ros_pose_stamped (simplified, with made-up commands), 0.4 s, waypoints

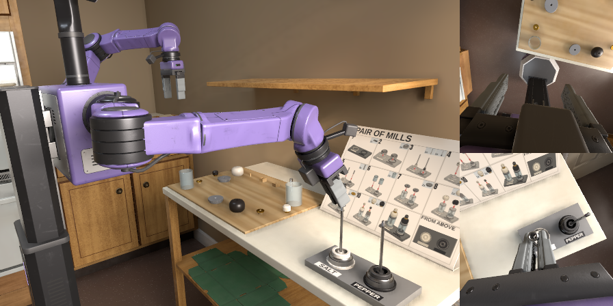R 409 -623 180, 48 -15 -86, -30 -96 0, 11. L 401 100 381, 0 0 -100, 0 -100 0, 94. Base. Camera -198 -1058 475, 57 79 -24, 80 -60 -5
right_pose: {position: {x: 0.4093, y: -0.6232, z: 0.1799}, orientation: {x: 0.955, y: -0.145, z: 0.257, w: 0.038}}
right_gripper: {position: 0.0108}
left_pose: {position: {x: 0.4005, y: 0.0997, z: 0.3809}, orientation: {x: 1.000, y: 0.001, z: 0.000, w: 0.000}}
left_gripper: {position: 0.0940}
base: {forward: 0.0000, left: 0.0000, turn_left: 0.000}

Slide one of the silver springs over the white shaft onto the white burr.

right_pose: {position: {x: 0.4092, y: -0.6224, z: 0.1264}, orientation: {x: 0.955, y: -0.144, z: 0.257, w: 0.039}}
right_gripper: {position: 0.0000}
left_pose: {position: {x: 0.4006, y: 0.0999, z: 0.3809}, orientation: {x: 1.000, y: 0.001, z: 0.000, w: 0.000}}
